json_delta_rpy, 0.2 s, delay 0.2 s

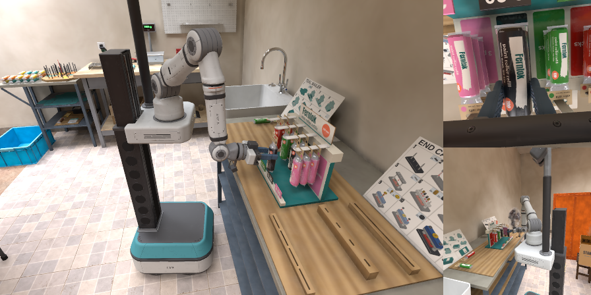R 523 -301 974, 97 17 -19, -18 98 1, 36. Base. Camera 316 -1125 1491, 0 86 -51, 100 -1 -1

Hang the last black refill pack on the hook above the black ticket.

{"arm": {"position": {"x": 0.5, "y": -0.2, "z": -0.4}, "grip": 0.30}}
